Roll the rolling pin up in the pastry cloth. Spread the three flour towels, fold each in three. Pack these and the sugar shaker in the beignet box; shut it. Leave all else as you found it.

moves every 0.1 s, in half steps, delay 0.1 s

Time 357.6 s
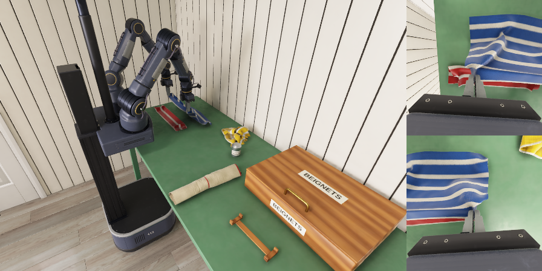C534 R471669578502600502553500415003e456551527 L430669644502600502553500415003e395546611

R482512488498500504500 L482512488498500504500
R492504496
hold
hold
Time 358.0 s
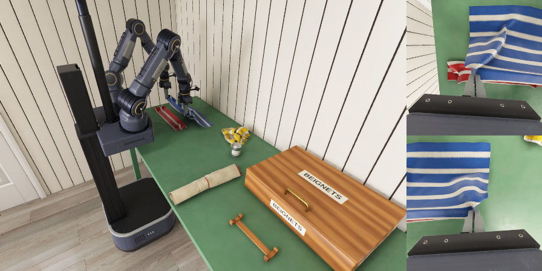C534 R468671576500600501553500415003e457551528 L427671642500600500553500415003e396546612

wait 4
R501506494 L501506494
R503512490 L503514490
R506516488 L503516488
R506516488 L506516488
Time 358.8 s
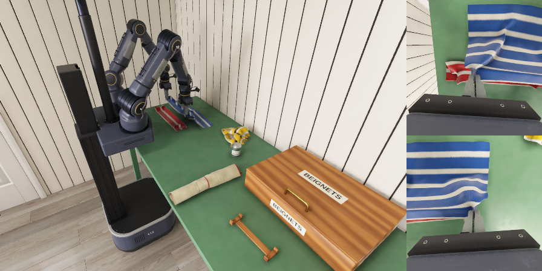C534 R469673575500600501553501415003e457552528 L427673641500600500553500415003e397547612

R505516489 L505516489
R505516489 L505516489
R503516488 L505514489
R505516489 L505514489
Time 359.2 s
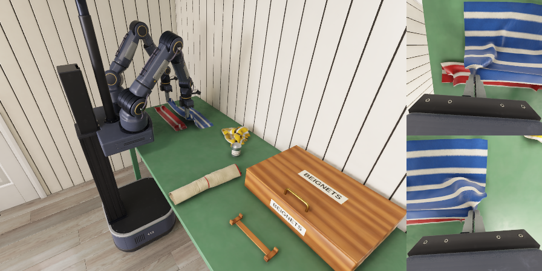C534 R470677573500600501553501415003e459554529 L429677639500600500553500415003e400549612

R503510493 L501508492
hold
hold
hold
hold
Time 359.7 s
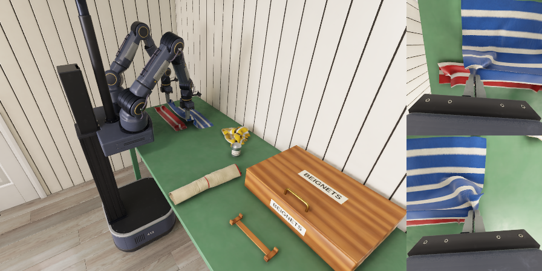C534 R471679572500600501553501415003e460555529 L429678638500600500553500415003e402550612

R499498498
R504494502 L504494502
R512486506498500501500 L515486507
R520480510 L521482512498500501500
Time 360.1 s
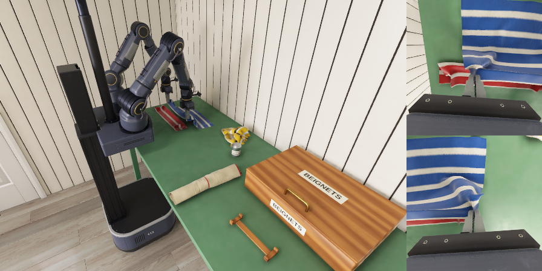C534 R471678572500600501553501415003e460555529 L430678638500600500553500415003e402550612

R524480512 L524480512
R523480511 L521480512e509502491
R523480511498500501500 L520480510e510502490
R523484511 L523484511500500503500e510506497
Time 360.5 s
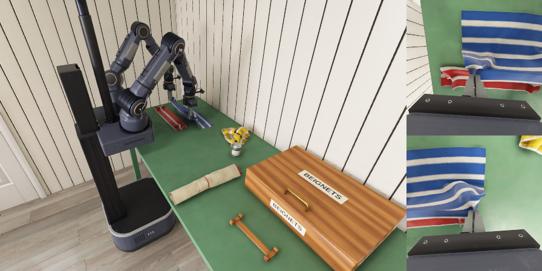C534 R477674575499600500553500415003e462555527 L435674641499600499553500415003e403550611

R522490514500500503500 L524490512e512512503
R523496515 L522496514498500501500e514514505
R522498514498500501500 L522496514498500501500
R522496514 L522496514
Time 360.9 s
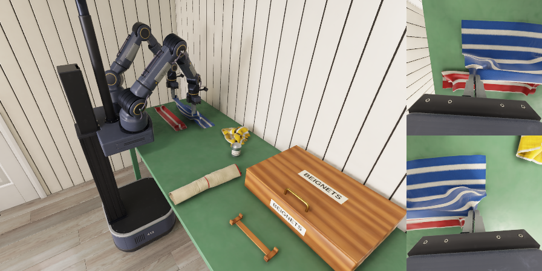C534 R482672578497600499553500415003e464557527 L440672644498600499553500415003e405552611

R522496514498500501500 L523496515
R522498514 L522498514498500501500
R522498514500500503500 L522498514
R522500514 L522500514500500503500
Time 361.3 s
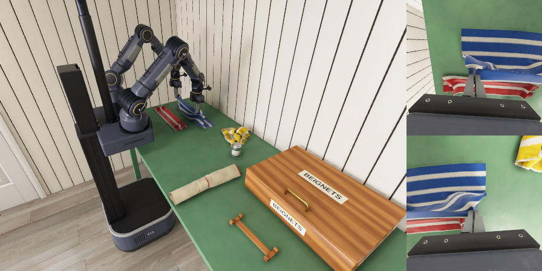C534 R487672581497600498553500415003e466560529 L445672647497600498553500415003e408555612

R522502514500500503500 L522504514498500504500
R522506514498500504500 L522506514498500504500
R521508512 L522508514498500504500
R521508512497500502500 L522508514
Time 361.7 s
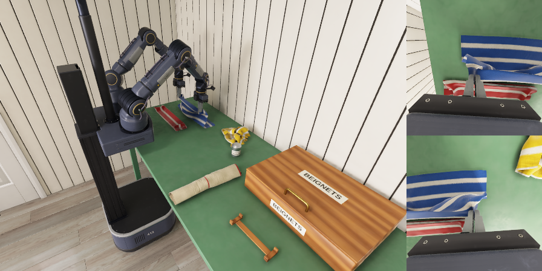C534 R493673585493600496553500415003e469566532 L451673651494600496553500415003e413561615

R522508514498500504500 L519508513498500504500
R522508514498500504500 L522506514
R522508514498500504500 L522508514498500504500
R522508514498500504500 L522508514
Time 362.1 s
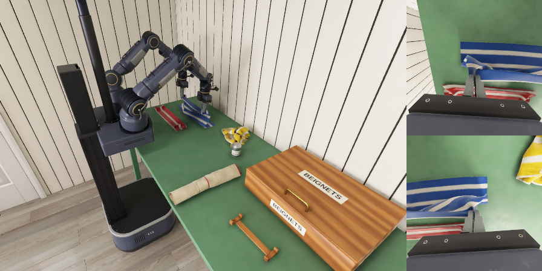C534 R498675588491599494553500415003e472572535 L456675654491599495553500415003e417567617

R522508514497500502500 L522508514497500502500
R521506512497500502500 L521506512498500504500
R522508514498500504500 L522508514498500504500
R522508514 L522508514498500504500
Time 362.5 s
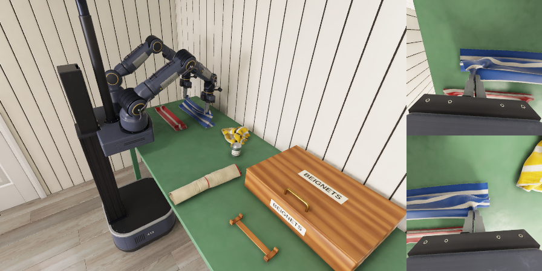C534 R502677590488599492553500415003e474577538 L460677657488599493553500415003e420572619

R522508514498500504500 L522508514
R515506511 L517504510498500501500
hold
hold
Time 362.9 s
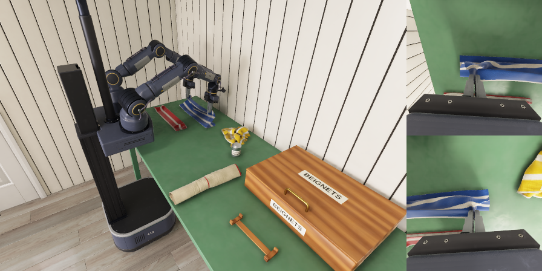C534 R507679594485598491553500415003e475584542 L465678660486599491553500415003e422579621

hold
hold
R500498497
L500500500
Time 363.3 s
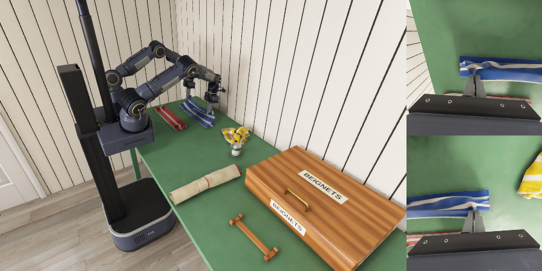C534 R507679594486599491553500415003e475584542 L466678660486599491553500415003e422579621

R499498498
hold
hold
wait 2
R499508498502500499500 L499508498502500499500
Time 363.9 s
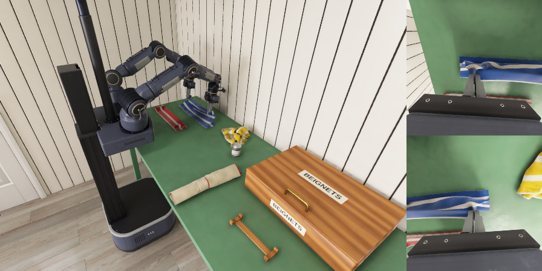C534 R507679594486599491553500415003e475584542 L466679660486599491553500415003e423580622

R499518498502500496500 L499518498503500498500
R500522500504500495500 L500522500504500495500
R500520500504500495500 L500520500504500495500
R499522498504500495500 L499520498504500495500
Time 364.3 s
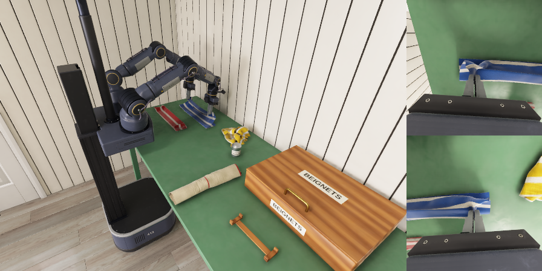C534 R508683594488599493553500415003e476585542 L466683660489599493553500415003e423580622

R499522498504500495500 L499522498504500495500
R495518496504500495500 L495518496504500495500
R490516493504500495500 L490516493504500495500
R489514491504500495500 L489514491502500496500
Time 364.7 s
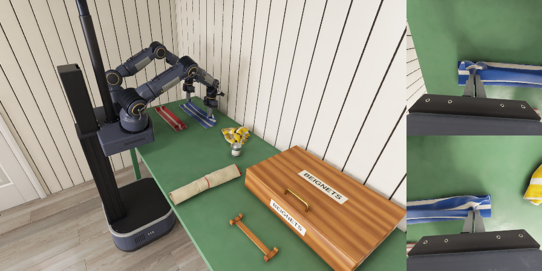C534 R507687594492600495553501415003e476585542 L465687660492600495553500415003e423581622

R489514491502500496500 L489514491502500496500
R488514494502500496500 L487514492502500496500
R488512494502500496500 L487512492502500496500
R487514492502500496500 L487514492502500496500
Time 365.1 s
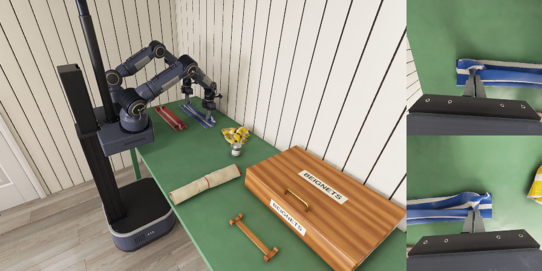C534 R504691592495600497553500415003e475583541 L463691658495600497553500415003e422579621

R489514491502500496500 L487514492504500495500
R487512489502500496500 L487512492
R486508491 L487508492
R486508491502500499500 L486508491502500499500
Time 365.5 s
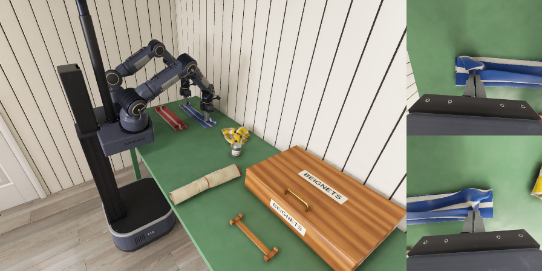C534 R502694590497600498553500415003e475582541 L461694657497600499553500415003e422578621

R486508491502500499500 L486508491
R486508491502500496500 L486506491500500497500
R486508491 L486506491500500497500
R486506491 L486508491502500496500
